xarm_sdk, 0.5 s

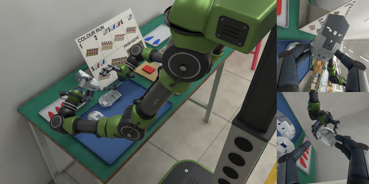R 567 93 140, 15 98 11, 20 -14 97, 64, tips 0 -42 145, 12 40 146, -12 40 146. L 582 173 161, 27 -94 -21, 4 -21 98, 55, tips 0 35 144, 12 -38 146, -12 -36 146. Base. Camera -189 753 1050, 45 -55 -70, -77 -64 0
right.set_servo_cartesian([567.2, 93.4, 140.3, 83.6, -12.4, 172.8])
right.set_gripper_position(433)
right.move_thumb(0.0, -41.6, 145.0)
right.move_index(11.5, 40.0, 146.4)
right.move_middle(-11.5, 39.7, 146.1)
left.set_servo_cartesian([581.8, 173.1, 161.4, 102.4, -1.2, 15.9])
left.set_gripper_position(373)
left.move_thumb(0.0, 35.1, 144.5)
left.move_index(11.5, -38.2, 146.5)
left.move_middle(-11.5, -36.5, 146.5)
base.move(0.0, 0.0, 0.0)

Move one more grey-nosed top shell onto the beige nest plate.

right.set_servo_cartesian([546.0, 126.9, 125.2, 121.2, -47.4, 124.5])
right.set_gripper_position(437)
right.move_index(11.5, 40.3, 146.4)
right.move_middle(-11.5, 40.1, 146.1)
left.set_servo_cartesian([650.0, 176.9, 207.8, 101.9, 3.1, 14.9])
left.set_gripper_position(273)
left.move_thumb(0.0, 11.1, 138.5)
left.move_index(11.5, -15.3, 141.5)
left.move_middle(-11.5, -15.6, 141.6)
